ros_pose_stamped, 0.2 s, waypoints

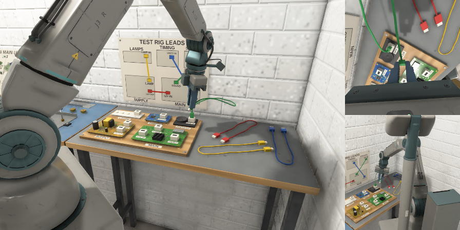R 593 124 918, 1 13 -99, -42 -90 -12, 14. Base. Camera 50 -413 1204, 59 70 -40, 76 -65 -1
pose: {position: {x: 0.5926, y: 0.1238, z: 0.9179}, orientation: {x: -0.974, y: 0.214, z: 0.011, w: 0.066}}
gripper: {position: 0.0139}
base: {forward: 0.0000, left: 0.0000, turn_left: 0.000}

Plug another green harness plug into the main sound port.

pose: {position: {x: 0.5702, y: 0.1338, z: 0.9237}, orientation: {x: -0.989, y: 0.108, z: -0.095, w: 0.026}}
gripper: {position: 0.0000}
base: {forward: -0.0002, left: 0.0000, turn_left: 0.000}
